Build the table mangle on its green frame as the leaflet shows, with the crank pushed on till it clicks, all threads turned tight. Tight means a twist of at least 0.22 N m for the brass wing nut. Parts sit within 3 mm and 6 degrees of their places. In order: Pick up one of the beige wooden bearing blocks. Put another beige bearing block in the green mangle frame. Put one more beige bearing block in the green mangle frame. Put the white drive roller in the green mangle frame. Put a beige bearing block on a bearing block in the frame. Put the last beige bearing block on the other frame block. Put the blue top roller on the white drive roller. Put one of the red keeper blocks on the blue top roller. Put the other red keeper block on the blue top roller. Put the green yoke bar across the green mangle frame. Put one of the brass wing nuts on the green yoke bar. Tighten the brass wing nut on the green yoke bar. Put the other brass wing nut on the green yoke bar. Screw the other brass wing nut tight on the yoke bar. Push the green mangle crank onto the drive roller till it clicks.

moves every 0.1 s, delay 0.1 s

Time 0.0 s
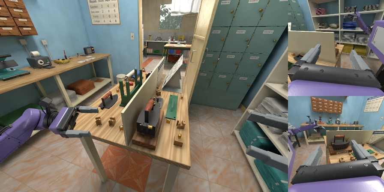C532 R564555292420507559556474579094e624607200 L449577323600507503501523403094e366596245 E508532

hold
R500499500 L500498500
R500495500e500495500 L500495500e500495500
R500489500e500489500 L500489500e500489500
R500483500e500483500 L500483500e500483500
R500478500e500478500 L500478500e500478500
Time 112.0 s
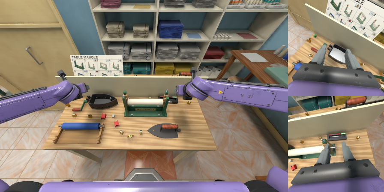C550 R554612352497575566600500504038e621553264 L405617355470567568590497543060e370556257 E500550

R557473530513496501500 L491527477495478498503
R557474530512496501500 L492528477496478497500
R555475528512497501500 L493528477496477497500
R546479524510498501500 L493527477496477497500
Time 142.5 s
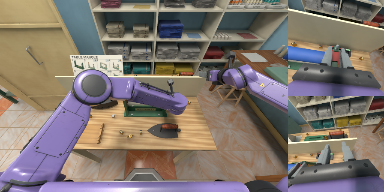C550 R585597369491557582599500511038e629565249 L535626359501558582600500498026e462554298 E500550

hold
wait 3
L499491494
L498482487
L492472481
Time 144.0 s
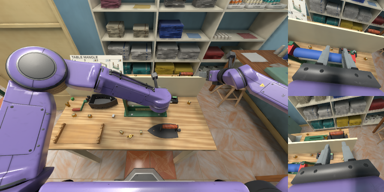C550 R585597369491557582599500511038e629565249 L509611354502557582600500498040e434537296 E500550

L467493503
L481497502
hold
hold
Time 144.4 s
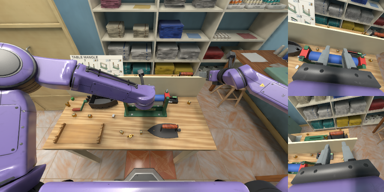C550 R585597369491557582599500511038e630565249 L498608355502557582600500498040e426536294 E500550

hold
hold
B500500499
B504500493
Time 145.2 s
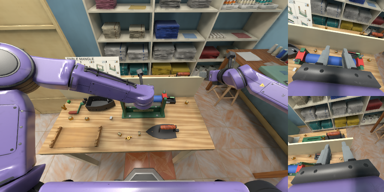C550 R586597369491557582599500511038e631565249 L498608355502557582600500498040e428536298 E500550

R503501501 L503501502 B539498432
B542497426
B544497422
R501500499 B544496421
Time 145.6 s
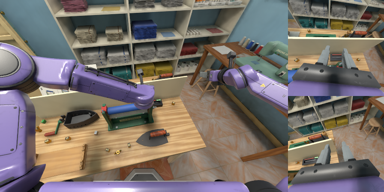C550 R586597368491557582599500511038e631565247 L499608355502558582600500498040e429536299 E500550

B543496423
B541497428
B538497437
B532498445
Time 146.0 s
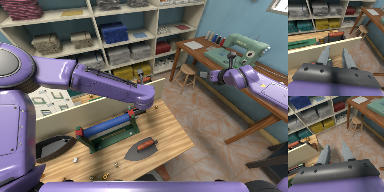C550 R586597368491557582599500511038e630565247 L498608355501558582600500498040e428536297 E500550

R499499499 B525498456
B518499470
R498498498 L498498497 B510499484
R497498499
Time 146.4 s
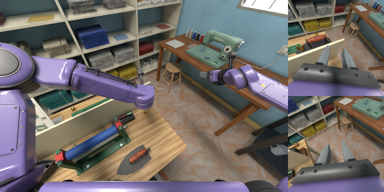C550 R586597368491557582599500511038e629565248 L498609355501558582600500498040e426536294 E500550

hold
hold
hold
hold
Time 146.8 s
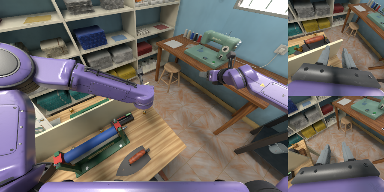C550 R585597369491557582599500511038e630565250 L498608355502557582600500498040e426536295 E500550

hold
hold
hold
L488501504500504500500
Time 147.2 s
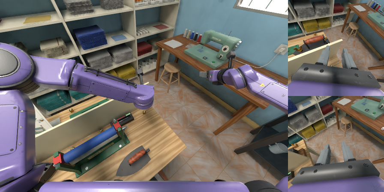C550 R585597369491557582599500511038e629565249 L498608355501558582600500498040e426536294 E500550

L476502511500508500500
L460504519500513500500
L450505522500517500500
L443507522499519500500
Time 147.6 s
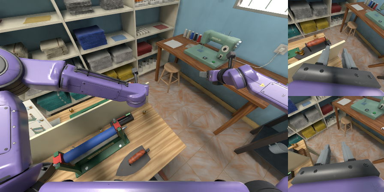C550 R585597369491557582599500511038e629565249 L487609360512558581599500485040e410539291 E500550

L441509519499519500500
L441512516499519501500
L442516513499519501500
L442520509498519501500
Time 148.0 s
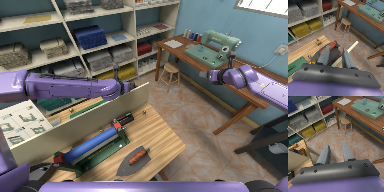C550 R585597369491557582599500511038e630565249 L470613366527559576594501466040e389546281 E500550

L443524506497518501500e477500473
L444527502497516501500e492485480
L445529499498515502500
L445531497498513502500
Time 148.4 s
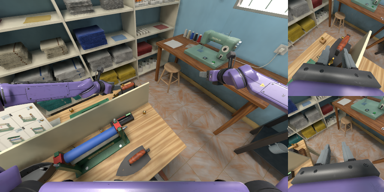C550 R585597369491557582599500511038e630565249 L450621368542562567585500447040e384544273 E500550

L445533495498512502500
L445535494498511502500
L446537492498511502500
L446538491497511502500
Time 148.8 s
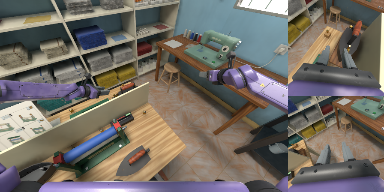C550 R585597369491557582599500511038e629565249 L431633366549564559576501435040e388540276 E500550

L446538491497511502500
L446537492497512502500
L447537492498511502500
L447536492498511502500
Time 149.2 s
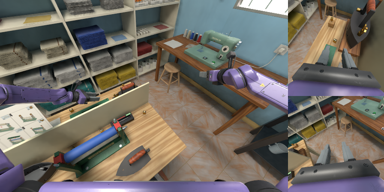C550 R585597369491557582599500511038e629565249 L413645364556567550566501425040e387548280 E500550

L450535492498510502500
L460529494498508502500
L473522495499506502500
L487512498
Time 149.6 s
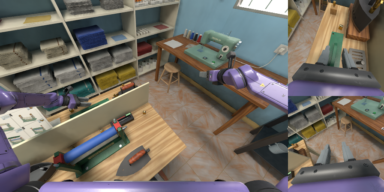C550 R585597368491557582599500511038e630565249 L397657361559569542557500418040e385560283 E500550

L495505499
L499501500500500500500
hold
L500500500
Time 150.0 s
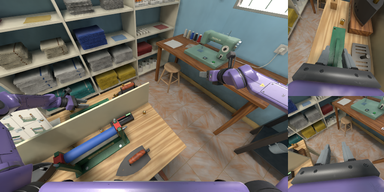C550 R585597369491557582599500511038e629565249 L394659361560569540556500417040e385562284 E500550

hold
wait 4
L501499500
hold
hold
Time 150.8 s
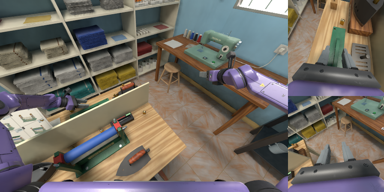C550 R585597369491557582599500511038e629565249 L394659361560569540556500417040e385562284 E500550

hold
L501508501
L502517502
L502525502
L502527503
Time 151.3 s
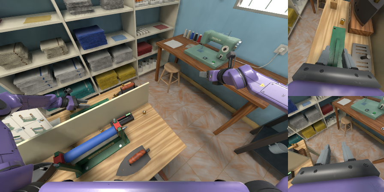C550 R585597369491557582599500511038e629565249 L395663361560569540556500417040e386566285 E500550

L502524502
L503520501
L501512500
hold
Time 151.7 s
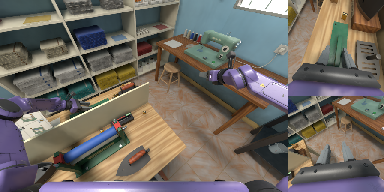C550 R585597368491557582599500511038e629565249 L396670362560569540556500417040e387572287 E500550

L500501500
hold
L500500500500500500460
hold
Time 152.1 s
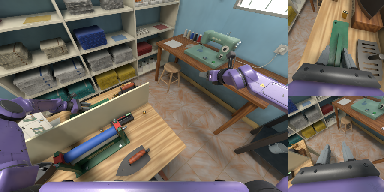C550 R585597369491557582599500511038e629565249 L396671362560569540556500417040e387572287 E500550

hold
hold
hold
hold
L500486501
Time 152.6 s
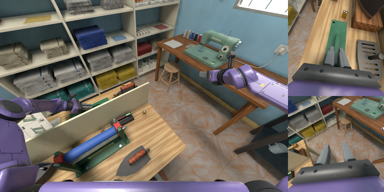C550 R585597369491557582599500511038e629565250 L396671362560569540556500417016e387572287 E500550

L501472501
L510454506500501500500
L520445508501502499500
L531440513501504499500
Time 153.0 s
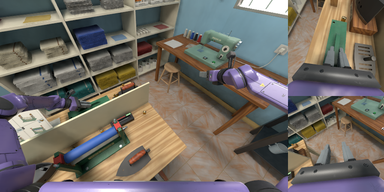C550 R585597368491557582599500511038e630564249 L399660363560570540555500417016e387562285 E500550

L536441515501504498500
L539443517501505498500
L540444518501505498500e518468502
L541445516502505498500e520469502
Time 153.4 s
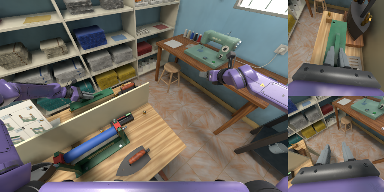C550 R585597368491557582599500511038e630565249 L411641369563568537551500414016e392549285 E500550

L543446514502505498500
L548450508501505498500
L552454504501505499500
L557461498500505499500
